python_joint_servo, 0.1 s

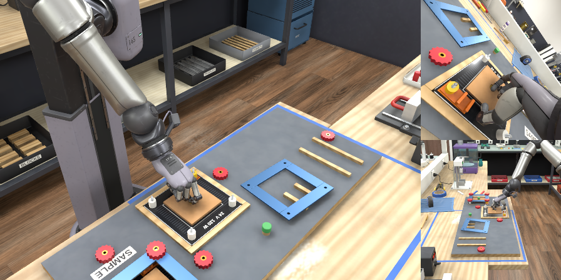R joints 156 44 -23 120 25 19 -52, 425 -373 32, 1 5 -100, 91 -42 -2, 20, tips 14 16 91, 14 60 92, 5 38 53, -8 36 47. Torso joints 778. Camera 690 -921 660, -28 74 -61, 94 35 0
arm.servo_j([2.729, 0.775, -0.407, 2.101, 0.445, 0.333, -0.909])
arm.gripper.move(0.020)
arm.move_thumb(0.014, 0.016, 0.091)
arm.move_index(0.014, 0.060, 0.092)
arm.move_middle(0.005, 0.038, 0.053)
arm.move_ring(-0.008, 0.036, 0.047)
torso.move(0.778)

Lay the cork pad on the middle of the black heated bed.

arm.gripper.move(0.005)
arm.move_thumb(0.014, 0.018, 0.090)
arm.move_index(0.015, 0.056, 0.091)
